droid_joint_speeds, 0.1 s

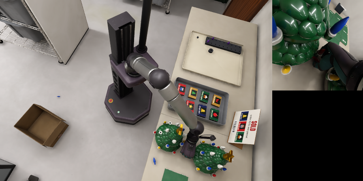R joints 12 51 22 74 120 -45 -91, 712 -43 858, 3 11 -99, 66 -75 -6, 13, tips 15 27 125, 15 66 125, 7 44 74, -10 40 66, -21 40 60. Torso joints 615. Base. Camera 553 -398 1953, -31 28 -91, 58 81 5

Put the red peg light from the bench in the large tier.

[0.00, 0.00, 0.00, 0.00, 0.00, 0.00, 0.00, 0.86, 0.000, 0.000, 0.000, 0.000, 0.000, 0.000, 0.000, 0.000, 0.000, 0.000, 0.000, 0.000, 0.000, 0.000, 0.000, 0.000, 0.000, 0.000, 0.00]
